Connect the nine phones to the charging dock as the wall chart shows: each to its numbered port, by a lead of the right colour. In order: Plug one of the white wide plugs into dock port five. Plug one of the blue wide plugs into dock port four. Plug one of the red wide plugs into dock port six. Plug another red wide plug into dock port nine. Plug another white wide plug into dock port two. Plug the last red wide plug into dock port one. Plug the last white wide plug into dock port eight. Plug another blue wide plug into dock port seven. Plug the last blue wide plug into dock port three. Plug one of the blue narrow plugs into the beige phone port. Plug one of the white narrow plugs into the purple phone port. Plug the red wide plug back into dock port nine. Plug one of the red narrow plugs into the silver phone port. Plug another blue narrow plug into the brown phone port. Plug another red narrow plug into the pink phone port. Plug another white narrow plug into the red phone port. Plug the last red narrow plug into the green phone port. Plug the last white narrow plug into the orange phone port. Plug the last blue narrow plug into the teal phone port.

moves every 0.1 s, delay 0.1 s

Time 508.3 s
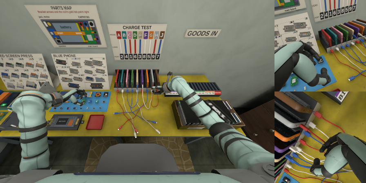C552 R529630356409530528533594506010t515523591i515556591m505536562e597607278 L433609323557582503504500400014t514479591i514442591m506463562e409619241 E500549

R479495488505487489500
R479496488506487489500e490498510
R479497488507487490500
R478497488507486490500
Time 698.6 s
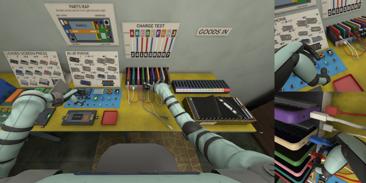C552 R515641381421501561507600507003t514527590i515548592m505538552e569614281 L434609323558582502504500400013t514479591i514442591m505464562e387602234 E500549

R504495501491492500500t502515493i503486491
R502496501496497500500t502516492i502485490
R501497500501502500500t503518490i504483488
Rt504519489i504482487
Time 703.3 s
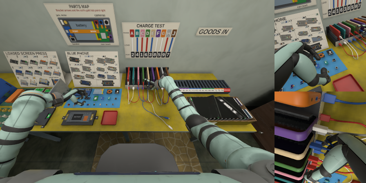C552 R521639380418512555505599486052t513496603i513586603m505537563e574608287 L434609322558582502504500400013t514479591i514442591m505464562e387602234 E500549

R510497493i500496501
R510497493
R510497493
R510498493
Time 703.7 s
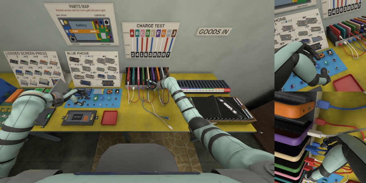C552 R525639377418512555505599486048t513498604i513581604m505537562e577610285 L434609322558582502504500400013t514479591i514442591m505464562e387602234 E500549

R510497492
R507494487
R503492481
R501490477
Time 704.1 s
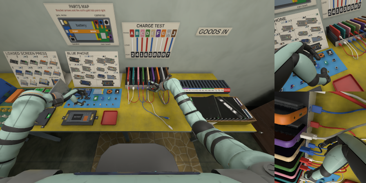C552 R528637372418513555505599486048t513498604i513581604m505537562e581613279 L434609322558582502504500400013t514479591i514442591m505464562e387602234 E500549

R500490477
R500493485
R500497494
hold
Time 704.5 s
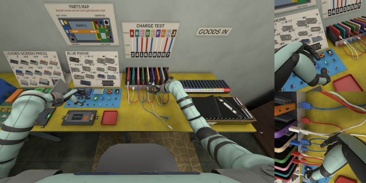C552 R528634366418512555505599486048t513498604i513581604m505537562e584615275 L434609322558582502504500400013t514479591i514442591m505464562e387602234 E500549

hold
hold
hold
B500497500
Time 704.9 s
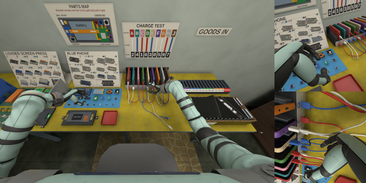C552 R528634366418512555505599486048t513498604i513581604m505537562e584615275 L434609322558582502504500400013t514479591i514442591m505464562e387602234 E500549

B501488500
B503475500
B505463500
B506453500
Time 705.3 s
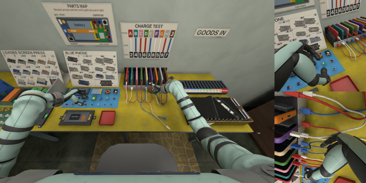C552 R529634366418513555506599486048t513498604i513581605m505537562e587615275 L436609323558581502504500400013t514479591i514442591m505464562e390602235 E500549

B507445500
B507440500
B507438499
B507439499
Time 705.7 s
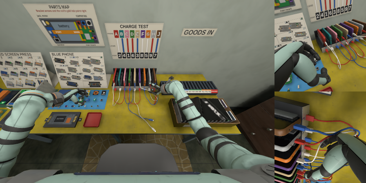C552 R528635366417512555505599486048t513498604i513580605m505537562e581615274 L435609322557582502504500400013t514479591i514442591m505464562e384602234 E500549

B507443500
B507449500
B506458500
Ri500501499 B504469500
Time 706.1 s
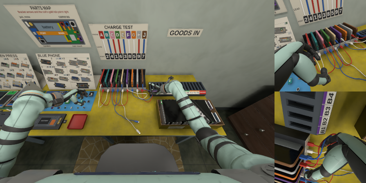C552 R527635366417512555505599486048t513498604i513580605m505537562e580615274 L434609322557582502504500400013t514479591i514442591m505464562e384602234 E500549

B502481500
hold
hold
hold
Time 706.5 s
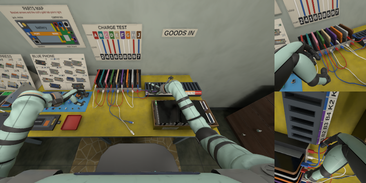C552 R526635366417512555505599486048t513498604i512581604m505537562e582615275 L433609322557582502504500400013t514479591i514442591m505464562e386602233 E500549

Ri500500501
hold
hold
Ri500499500
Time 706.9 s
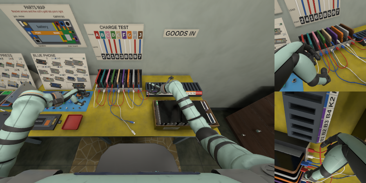C552 R528634366418512555505599486048t513498604i512581604m505537562e584615275 L434609322558582502504500400013t514479591i514442591m505464562e387602234 E500549

hold
hold
hold
hold
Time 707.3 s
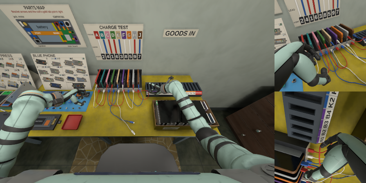C552 R528634366418512555505599486048t513498604i512580604m505537562e584615275 L434609322558582502504500400013t514479591i514442591m505464562e387602234 E500549

hold
R506491496501494495500t500502497i500496495 Lt500499500
R510484493502489490500t499507493i500491489 Lt501496499i501504499
R511482492502487488500t500512488i501489488 Lt500498500i500502500
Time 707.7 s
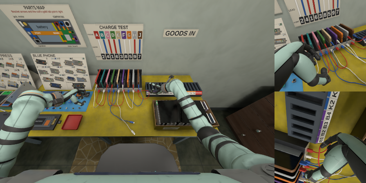C552 R529632364415516550511599487045t513499602i512577602m505537562e585614275 L434609322558582502504500400013t514478591i514442591m505464562e387602234 E500549

R510482492502487488500t500512489i501490491 Lt500496499i500504499
R511482492503486488500t501510493i501490496 Lt500491497i501508497m500500498
R511482491504486488500t501508497i501490499 Lt500500499i500502500m500499500
R511483491505486488500i500495500 Lt500503501i500498501
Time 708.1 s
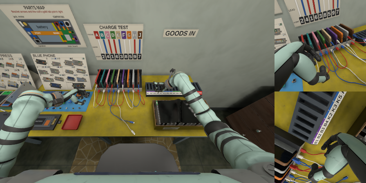C552 R533626361411531534531595496025t513513591i514564591m505537562e593608280 L434609322558582502504500400004t514472589i515448590m505464561e387602234 E500549

R512484490505486489500i500496500 Lm500500501
R512485490505487489500i500498500 Lm500500501
R512486489506487489500
R513486489506486490500t500502500
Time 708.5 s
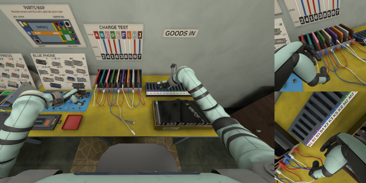C552 R538620356412544519547588511018t514517590i514558591m505537562e599602283 L434609322558582502504500400010t514476591i515445591m505463562e387602234 E500549

R513487489507486490500t500501500i501498500e511492499 L502499498
R513489488507487490500t500507498i501492497m500500498e510495496 L511504496500504500500
R513490487508487491500t500501500i500499500m500500501 L521509492500508500500
R514491487508486491500t500501500i499502500m500500501 L532514488500512500500
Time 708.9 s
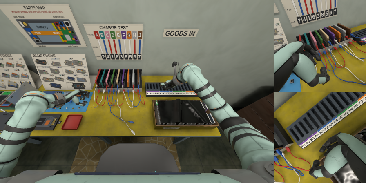C552 R544616351418556507556577530012t514521590i515554590m505537561e605598282 L438611321558582499500500400010t514477591i515445591m505463562e388603234 E500549

R515492487508487491500 L540518486500514500500
R515493487509487492500i500502501 L543519485500516500500e516516506
R514494487510486493500 L544520485500516500500e519517507
R514495486510486493500 L544521484500516500500e519516508
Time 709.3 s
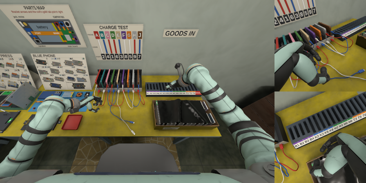C552 R551613345425566499556564552014t514521590i514558591m505537563e611596278 L455619315556582487478500402010t514477591i515445591m505463562e393608236 E500549

R514495486510487493500 L543522484500516500500e519515508
R514495486510487494500 L541526485500517500500e520515508
R514495486511487494500 L538529487500517499500e521514507
R514496486511487495500 L535533488500516499500e521513506
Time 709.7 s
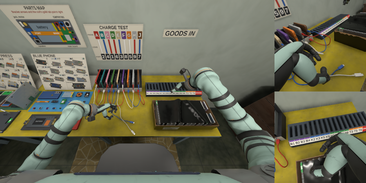C552 R557612339433574496550549572014t514521590i514558592m505537563e615597270 L473631308551582474454500411010t514477591i515445591m505463562e402615239 E500549

R514496486511487495500 L531535489501515500500e521512506
R514496485511487495500 L525534489501514500500e519510505
R514495485512486496500 L520532489500513500500e516508504
R514495486512486497500 L515526490500510500500
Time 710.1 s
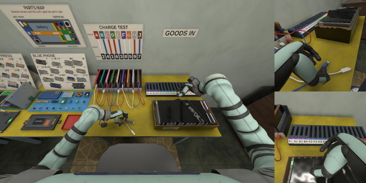C552 R563610333440580497537531588014t514521590i514558592m505537563e618600259 L485646303544582463435500424010t514477591i515445591m505463562e410620241 E500549

R514496485512487498500 L511519491500506500500
R514496485512487499500e498510470 L505510495
R514496485512486499500e496510471 L501502498500501500500
R513497486512486499500
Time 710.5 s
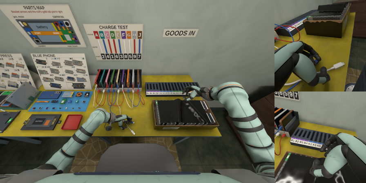C552 R570609327442582500518513597014t514521590i514558592m505537563e619603246 L489654301541582459429500429010t514477591i515445591m505463562e415622242 E500549

R512497487511488499500
R508497491507493500500
hold
hold
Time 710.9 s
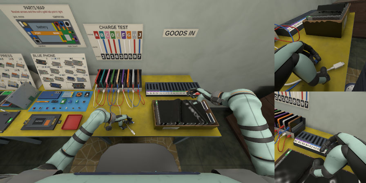C552 R575608323442582503504500600014t514521590i514558592m505537563e617606236 L489654301541582459429500429010t514477591i515445591m505463562e415622242 E500549

hold
hold
hold
R498498499 L498499500
hold
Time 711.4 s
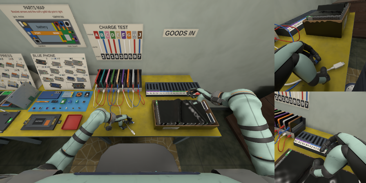C552 R575608323442582502504500600014t514521590i514558592m505537563e617606236 L489654301541582459429500429010t514477591i515445591m505463562e415622242 E500549

hold
hold
L507504492
L514510485
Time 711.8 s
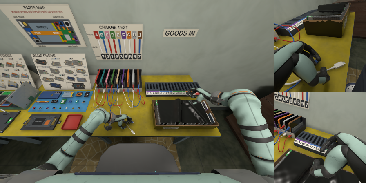C552 R574608323442582502504500600014t514521590i514558592m505537563e618606236 L490655300541582459429500429010t514477591i515445591m505463562e415622241 E500549

L515513484501500501500
L513515486
L509513491
L504510495
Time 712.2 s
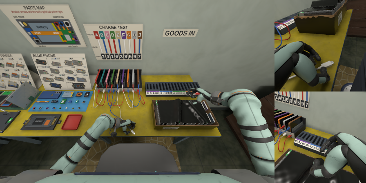C552 R574608323442582502504500600014t514521590i514558592m505537563e617606236 L496661295540582460429500429010t514477591i515445591m505463562e419624237 E500549

L500505498
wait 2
Lt500498500i500502500
Lt500495500i500504500
hold
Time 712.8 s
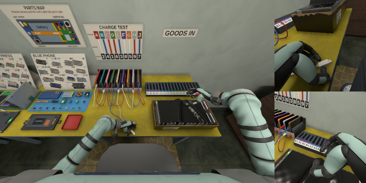C552 R574608323442582502504500600014t514521590i514558592m505537563e617606236 L496662294540582460429500430009t515476590i515445591m505463562e420625236 E500549

Li500504500
Li500504500
Li500504500
Lt499503500i500500501
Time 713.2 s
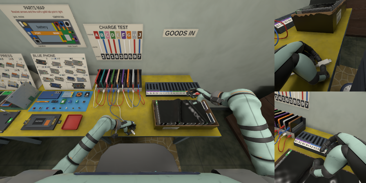C552 R574608323442582502504500600014t514521590i514558592m505537563e617606236 L496662294540582460429500429003t516472590i515449591m505463562e420625236 E500549

Lt500496497i501505497m500500499
Lt500489494i502511494m500500497
Lt501484491i503515491
Lm500500497
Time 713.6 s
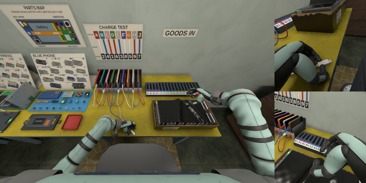C552 R574608323442582502504500600014t514521590i514558592m505537563e617606236 L496663294540582460429500429002t515472589i515451591m505463560e420625236 E500549

L499496500t502483491i503516491m500500497
L499492500
L498487501t501487493i502513493m500500497e499499501
L496483502t501491496i501508495
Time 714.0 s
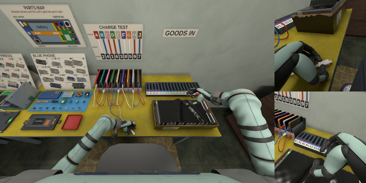C552 R574608323442582502504500600014t514521590i514558592m505537563e617606236 L496661294540582460429500429002t515472590i516451592m505463557e420624236 E500549

L495481504t500493497i500507496m500500497
L495482505
L496489503i501507496m500500498
hold
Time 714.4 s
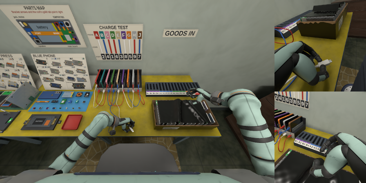C552 R574608323442582502504500600014t514521590i514558592m505537563e617606236 L494654296540582460429500429002t515472590i515451592m505463554e417623239 E500549

hold
Lt501492496m500499499
L498498499499499500500
L489495501497495502500
L480493504495491504500
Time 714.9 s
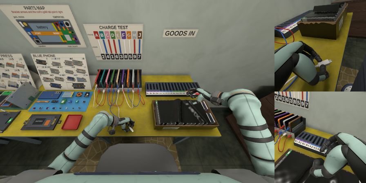C552 R574608323442582502504500600014t514521590i514558592m505537563e617606236 L494653296540582459430500429003t515472590i515451592m505462553e417623239 E500549

L476493505493487505500e490496494
L475493505492485505500e491496493
L474493504491485505500e489495495
L475493505491484505500
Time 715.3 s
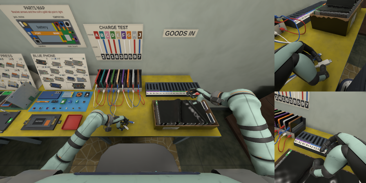C552 R574608323442582502504500600014t514521590i514558592m505537563e617606236 L483651299543580459447486417003t515472590i515451592m505462553e411621236 E500549

L475493505491484504500
L474493505490485503500
L474492505490485503500
L475492505490484502500
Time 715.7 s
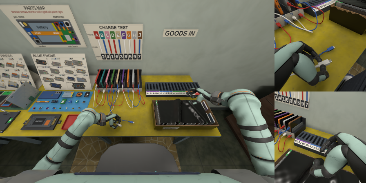C552 R574608323442582502504500600014t514521590i514558592m505537563e617606236 L474648301547577458466472410003t515472590i515451592m505462553e407619236 E500549

L475493505490484501500
L475493506490484501500e489493501
L476491509490485501500e490493504
L479490512490485500500
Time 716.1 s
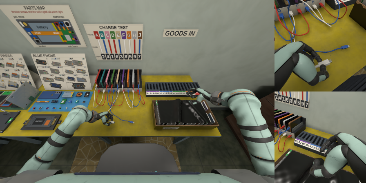C552 R574608323442582502504500600014t514521590i514558592m505537563e617606236 L463645304556572459489457410003t515472590i515451592m505462553e401615236 E500549

L482490515490484499500
L487490518490484498500
L493489520490484497500
L499489521490485497500
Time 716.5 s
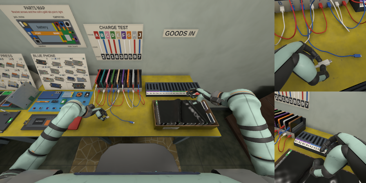C552 R574608323442582502504500600014t514521590i514558592m505537563e617606236 L456641311567565463509444418003t515472590i515451592m505462553e397611241 E500549

L503490522491485497500i502508495
L507490522491484496500
R500499499 L509491520491484495500t501490495i502510494e507502519
L510491520492484495500t502488494i502511493e509503517
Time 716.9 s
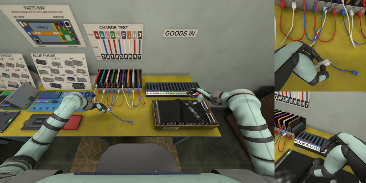C552 R574608323442582502504500600014t514521590i514558592m505537563e617606236 L457637321578556471523431431003t515472590i516451591m505462553e396609250 E500549

L511492520492484494500t502486493i502513492
L511492519492484493500t501484492i503514491
L511494519493484493500t501483490i503516489
L512495519494484493500i503516489
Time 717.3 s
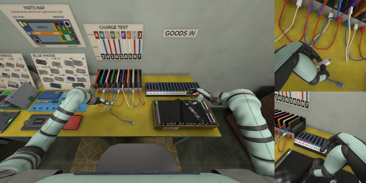C552 R574608323442582502504500600014t514521590i514558592m505537563e617606236 L462633330588545484531420448003t516472590i516451591m505462553e400610258 E500549

L514496519494484492500
L514497519494484492500
L515498518495484492500e519509506
L516500517496484491500e522511503
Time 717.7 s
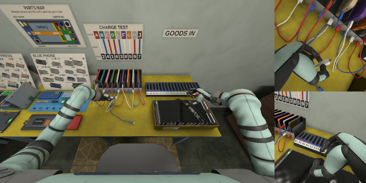C552 R574608323442582502504500600014t514521590i514558592m505537563e617606236 L468632340594533502532412464002t516472590i516451591m505462553e405612263 E500549

L516502516496484491500e522511502
L517503515496484491500
L518505515497484490500
L518506515498484490500
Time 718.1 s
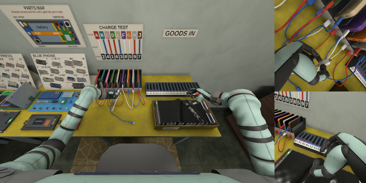C552 R574609323442582502504500600014t514521590i514558592m505537563e617606236 L475633348595521523526406478002t516472590i516451591m505462553e415617264 E500549

L517507515499484490500
L516507516499484490500
L514507517499483490500
L512507519500484490500t501482489i503517489e522505500
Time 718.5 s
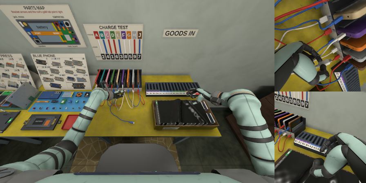C552 R574608323442582502504500600014t514521590i514558592m505537563e617606236 L483636356589508545516402486002t516472590i516451591m505462553e426621263 E500549

L509506521501486491500e514501505
L506506521501488493500e513499508
L503505518501492496500e510497510
L501503514t501483490i503516490e506496511
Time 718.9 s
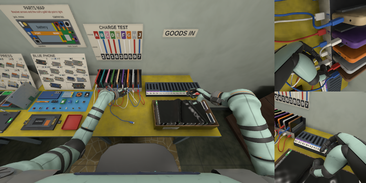C552 R574608323442582502504500600014t514521590i514558592m505537563e617606236 L487639366578496563505401488002t516472591i515451592m505462553e434622265 E500549

L499501508t500487493i502512493m500500499
Lt500491495i502509495
hold
hold
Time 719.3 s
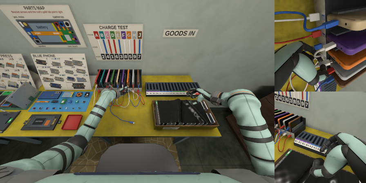C552 R574609323442582502504500600014t514521590i514558592m505537563e617606236 L487640370576495565504401487002t515471590i517451592m505462552e435621268 E500549

hold
L500499502495502496500
L500500505490504493500
L499499504493503495500
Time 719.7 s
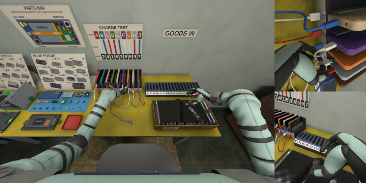C552 R574609323442582502504500600014t514521590i514558592m505537563e617606236 L488640371577495564500400493002t515472590i517451592m505462552e434619271 E500549

L499499502497501498500
L500498501
L500498502
L501499502
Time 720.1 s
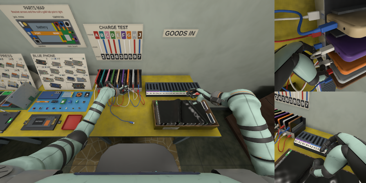C552 R574609323442582502504500600014t514521590i514558592m505537563e617606236 L488640372578496563497400498002t515472590i517451592m505462552e434618273 E500549

L502499501
L501500501t501489495i500511494m500500501
L500501501t501487494i500512493
L500501500500501500500t502485492i501514491
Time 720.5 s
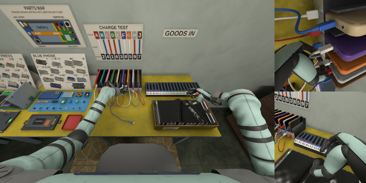C552 R574609323442582502504500600014t514521590i514558592m505537563e617606236 L488641373578496563497400498002t515472590i517451592m505462552e435618273 E500549

L499501500498502500500t503484491i502516490e494496507
L498499501493505501500t503482490i502517489
L497497501488508501500t503481489i502518488
L497495501488506500500i504518487
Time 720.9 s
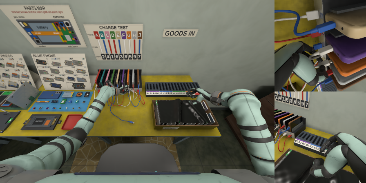C552 R574608324442582502504500600014t514521590i514558592m505537563e617606236 L488641373580500560498400502003t514472590i516451592m505462553e433616276 E500549

L497494501491502500500
L498495501497501500500
L499497501502502500500
hold
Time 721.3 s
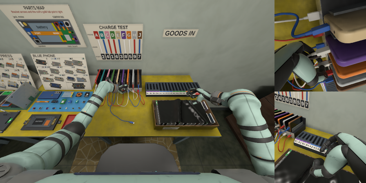C552 R574608323442582502504500600014t514521590i514558592m505537563e617606236 L487640373583507555498401515002t513472590i515451593m505462553e431613281 E500549

hold
hold
L499498498
L499499495501500500500
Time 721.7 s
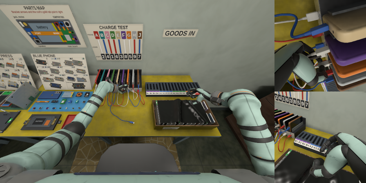C552 R574608323442582502504500600014t514521590i514558592m505537563e617606236 L487640373584506554498401513002t513472590i515451593m505462553e431613281 E500549

L499499495505498500500t504482490i504517488
L498498496509496500500t503487493i503513492m500500499
L498498497511496500500t503490496i502510495
L498498498510496501500
